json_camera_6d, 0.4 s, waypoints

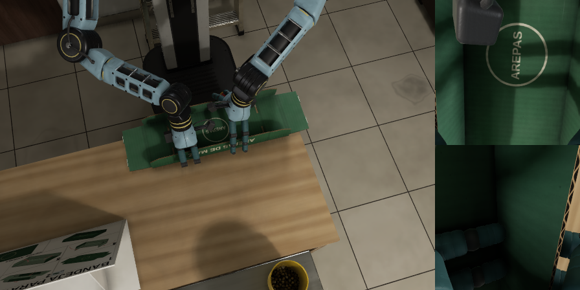R -81 49 1225, 13 77 63, 22 59 -78, 1, tips 19 -9 105, 19 9 106, -19 8 107, -19 -8 103. L 31 -62 1224, -23 45 86, -28 -88 39, 112, tips 18 94 113, 19 -94 113, -19 -94 113, -19 99 108. Base. Camera 1165, 0 -36 -93
{"right": {"position": [-0.081, 0.049, 1.225], "rotation": [0.967, -0.237, 0.088, 0.216, 0.593, -0.775], "gripper": 0.001, "thumb": [0.019, -0.009, 0.105], "index": [0.019, 0.009, 0.106], "middle": [-0.019, 0.008, 0.107], "ring": [-0.019, -0.008, 0.103]}, "left": {"position": [0.031, -0.062, 1.224], "rotation": [-0.931, 0.152, -0.333, -0.282, -0.878, 0.387], "gripper": 0.112, "thumb": [0.018, 0.094, 0.113], "index": [0.019, -0.094, 0.113], "middle": [-0.019, -0.094, 0.113], "ring": [-0.019, 0.099, 0.108]}, "base": [0.000, 0.000, 0.000]}

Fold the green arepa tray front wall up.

{"right": {"position": [-0.081, 0.052, 1.232], "rotation": [0.967, -0.239, 0.093, 0.215, 0.557, -0.803], "gripper": 0.000, "thumb": [0.019, -0.006, 0.102], "index": [0.019, -0.001, 0.096], "middle": [-0.019, -0.002, 0.097], "ring": [-0.019, 0.000, 0.098]}, "left": {"position": [0.031, -0.063, 1.227], "rotation": [-0.931, 0.145, -0.334, -0.268, -0.893, 0.362], "gripper": 0.112, "thumb": [0.018, 0.094, 0.113], "index": [0.019, -0.094, 0.113], "middle": [-0.019, -0.093, 0.113], "ring": [-0.019, 0.095, 0.111]}, "base": [0.000, 0.000, 0.000]}
